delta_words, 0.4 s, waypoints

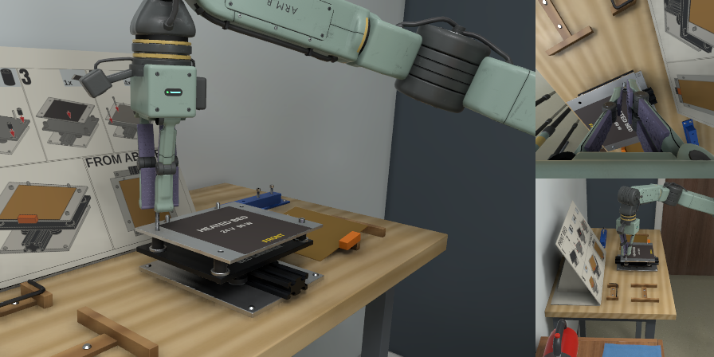R -116 153 589, 0 100 0, -46 0 89, 6. Base. Camera 259, 1 21 98, 100 -5 0

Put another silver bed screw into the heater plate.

R down 10 tipaway 0 close 2 B500500500
